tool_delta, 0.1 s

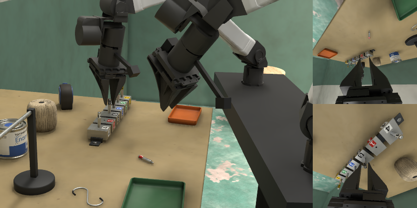R -107 393 1171, -15 98 13, -88 -7 -46, 18. L 40 321 945, -45 78 43, -69 0 -72, 24. Camera 461, 1 32 95, 100 -4 0

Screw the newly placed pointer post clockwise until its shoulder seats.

R503500500494502468504 L500500500500500500500
